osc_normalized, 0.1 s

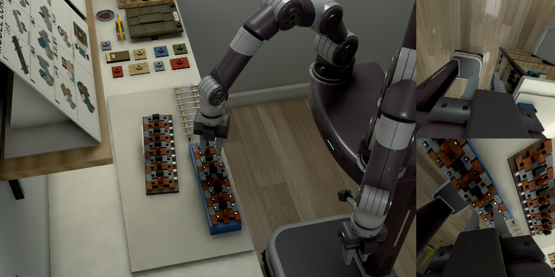R 473 -28 111, 0 -1 -100, 92 -39 1, 34. L 221 419 144, 0 -1 -100, 100 -1 0, 30. Base. Camera 720 1076 1331, -15 -68 -72, -98 21 0

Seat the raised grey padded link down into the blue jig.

[0.008, 0.082, 0.001, -0.003, 0.000, 0.158, 0.28, 0.000, 0.000, 0.000, 0.000, 0.000, 0.000, 0.36, 0.000, 0.000, 0.000]
